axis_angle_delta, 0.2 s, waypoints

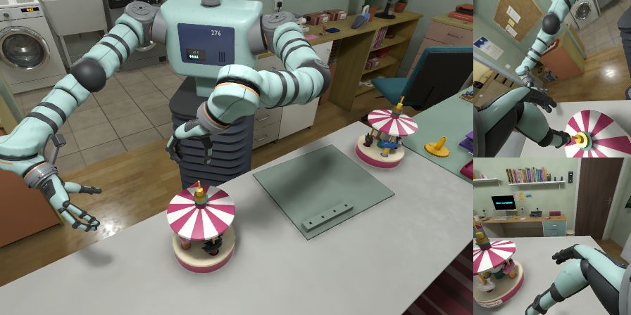R 649 -121 195, -34 64 -69, 89 45 -3, 81, tips 13 -11 103, 18 89 104, 3 90 106. L 567 96 312, 0 1 -100, -1 100 1, 49, tips 13 -9 105, 20 -71 106, 5 -70 106. Base. Camera 1002 263 711, -75 -12 -65, -18 98 2

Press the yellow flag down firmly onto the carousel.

right position: 0.0 0.0 0.0; rotation: -0.92 -0.36 -0.15 0.2; gripper: 8.0; thumb: 0.0 0.0 0.0; index: 0.0 0.0 0.0; middle: -0.1 0.0 0.0
left position: -3.7 2.1 2.0; rotation: -0.22 0.95 -0.21 0.2; gripper: 6.0; thumb: 0.0 0.6 0.0; index: 0.0 -0.4 0.0; middle: 0.0 -0.5 0.0
base: 0.0 0.0 0.0
